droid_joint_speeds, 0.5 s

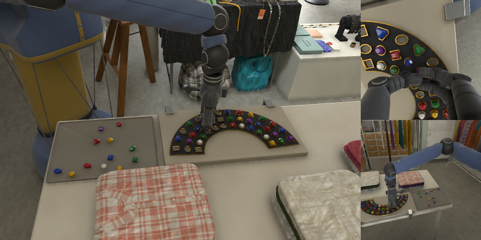R joints 105 3 -115 75 -70 20 34, 856 106 13, 0 0 -100, -62 78 0, 0, tips 0 -8 153, 15 4 155, -15 4 157. Torso joints 522. Base. Camera 1339 -530 725, -52 54 -66, 70 71 3

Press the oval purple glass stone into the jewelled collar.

[0.09, 0.01, 0.01, 0.03, -0.03, 0.07, 0.01, 1.00, 0.000, 0.000, 0.000, 0.000, 0.000, 0.000, 0.000, 0.000, 0.000, -0.001, 0.000, 0.000, 0.000]
